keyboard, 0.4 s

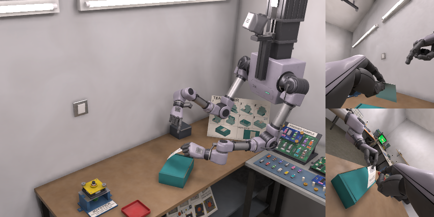R 97 899 1733, -23 94 -24, 2 -24 -97, 0, tips 32 78 95, 26 110 121, 5 40 64, -11 38 59, -27 36 54. L 132 946 1577, -72 45 53, 65 71 27, 0, tips 15 -42 124, 21 -51 125, 5 -44 63, -12 -43 56, -28 -40 51. Base. Camera 1119, 1 40 92, 100 -2 0

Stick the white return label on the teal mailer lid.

R> a8 f93 w3 i2 e2 l12 L> thumb 1 -1 -1 middle 0 -1 -1
